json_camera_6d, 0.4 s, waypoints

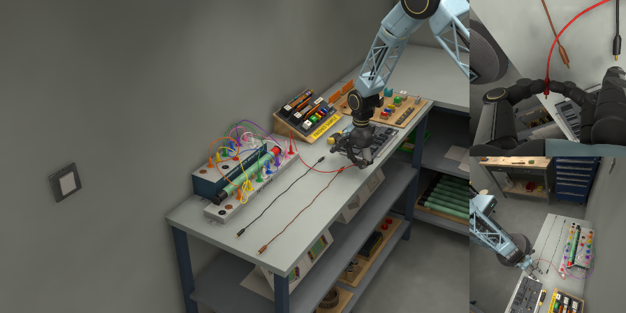R 461 26 1919, 5 82 57, -42 -50 75, 4, tips 0 -16 158, 30 113 166, 0 11 160, -30 114 165. Base. Camera 1099, -7 -85 -52
{"arm": {"position": [0.461, 0.026, 1.919], "rotation": [-0.904, 0.280, -0.323, -0.424, -0.502, 0.753], "gripper": 0.004, "thumb": [0.000, -0.016, 0.158], "index": [0.030, 0.113, 0.166], "middle": [0.000, 0.011, 0.160], "ring": [-0.030, 0.114, 0.165]}, "base": [0.000, 0.000, 0.000]}

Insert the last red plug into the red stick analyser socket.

{"arm": {"position": [0.454, 0.000, 1.914], "rotation": [-0.889, 0.297, -0.349, -0.457, -0.536, 0.709], "gripper": 0.000, "thumb": [0.000, -0.007, 0.153], "index": [0.030, 0.118, 0.163], "middle": [0.000, -0.003, 0.152], "ring": [-0.030, 0.115, 0.165]}, "base": [0.000, 0.000, 0.000]}
